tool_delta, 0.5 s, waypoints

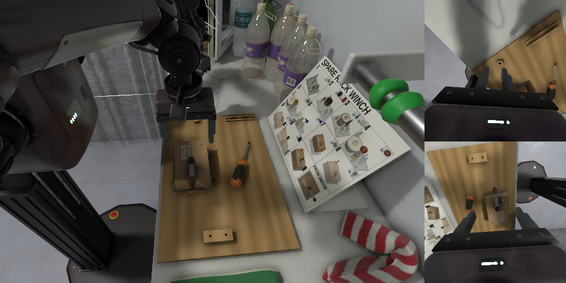R -53 381 377, 0 100 0, -100 0 -8, 90. L -62 471 728, 0 100 0, 81 0 -58, 28. Base. Camera 626, 0 72 69, 100 0 0

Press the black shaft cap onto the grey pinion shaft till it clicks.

done
